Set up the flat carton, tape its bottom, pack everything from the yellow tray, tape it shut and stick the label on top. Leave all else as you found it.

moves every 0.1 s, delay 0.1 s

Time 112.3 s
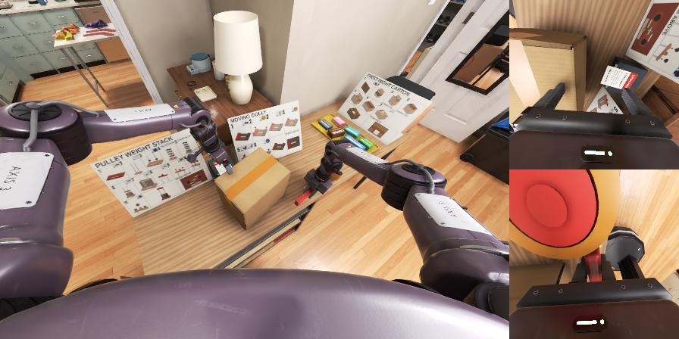C555 R565694346480596482566500425022e580584297 L464649361513599509431503572110e412550301 E500554

R501529502503499497500e450522502
R500515502e469515498
Re488505499
R499501496e496502499
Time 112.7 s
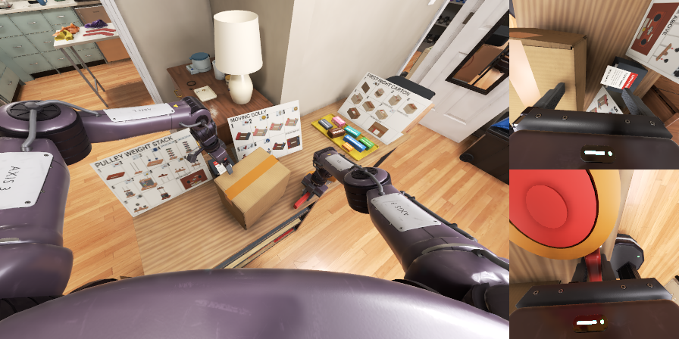C555 R566701348482597484567500426022e567590298 L464649361513599509430502572110e412550302 E500554

Re498502500
Re499502500
Re499501500
Re499501499
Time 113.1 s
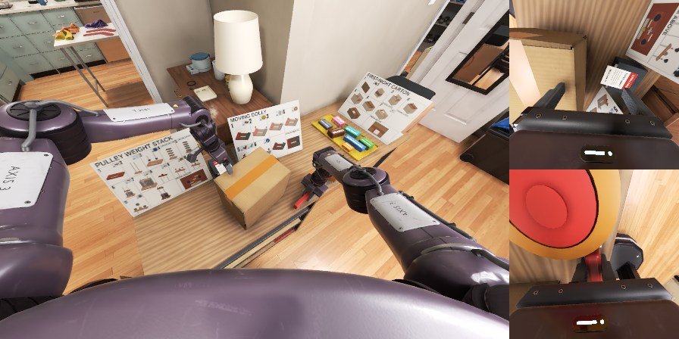C555 R566701348482597484567500426022e567590298 L464649361513599509431502572110e412550302 E500554

Re498502499
Re498502500
R499502497500499501540e499501500 L500502498502500502470
R499502497500499501540e502500500 L500487498
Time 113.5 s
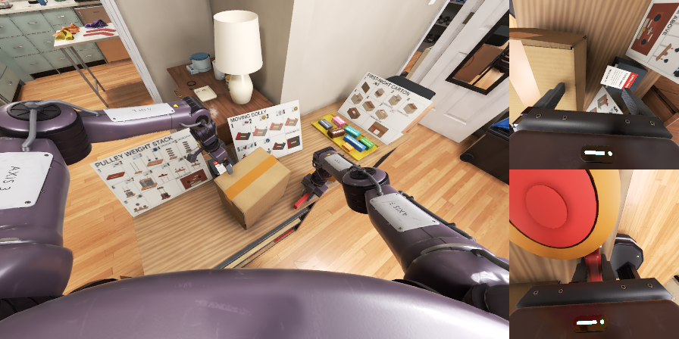C554 R566701348482597483567500426022e567590298 L464648361512599509431502572110e412550302 E500554

R499502497501500500540e503500500 L499472496502502498500
R499502496500500500540e503499500 L499468487503509486500
R500495495500500500540e508495501 L496476475503517474500
R501482492e527486501 L494487470505521468500
